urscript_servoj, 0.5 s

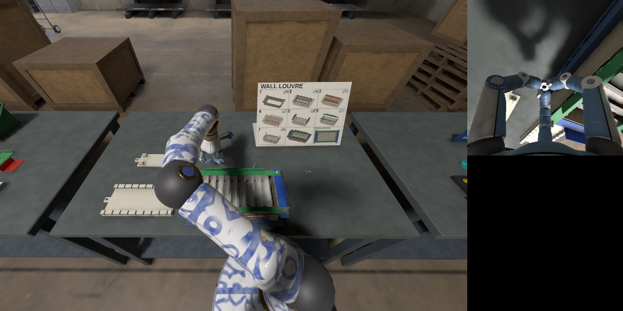R joints -66 61 -71 84 59 76 171, 535 245 921, 1 1 -100, -100 0 -1, 10, tips 0 -15 132, 11 7 131, -9 5 131. Torso joints 522. Base. Head 0 49. Camera 19 152 1543, 66 0 -75, 0 -100 0
servoj([-1.1574, 1.0720, -1.2353, 1.4726, 1.0363, 1.3184, 2.9826])
rq_move(237)
set_thumb([0.000, -0.015, 0.132])
set_index([0.011, 0.007, 0.131])
set_middle([-0.009, 0.005, 0.131])
set_torso([0.522])
set_base([0.000, 0.000, 0.0000])
set_head([0.0019, 0.8505])

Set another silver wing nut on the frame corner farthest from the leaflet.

servoj([-1.3218, 0.8295, -1.2233, 1.6950, 0.8372, 1.2304, 2.2246])
rq_move(255)
set_thumb([0.000, -0.011, 0.129])
set_index([0.005, 0.003, 0.127])
set_middle([-0.005, 0.004, 0.129])
set_torso([0.523])
set_base([0.000, 0.000, 0.0002])
